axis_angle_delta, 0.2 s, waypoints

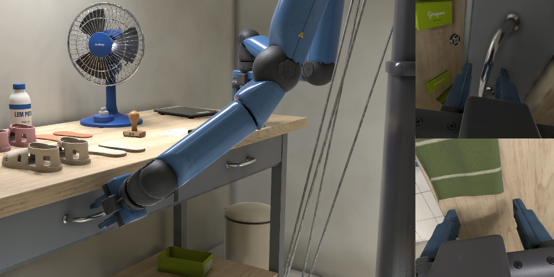R 335 -442 911, 1 -1 -100, 91 -41 1, 75. L 559 293 750, 73 -46 -51, 47 -20 86, 36. Base. Camera 100 1389 1124, 20 -97 -17, -98 -20 1

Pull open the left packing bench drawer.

right position: 0.0 0.0 0.1; rotation: 0.27 0.31 -0.91 0.2
left position: 0.3 -0.2 -0.3; rotation: 0.48 0.54 0.69 0.1; gripper: 0.0
base: 0.0 -0.1 0.0
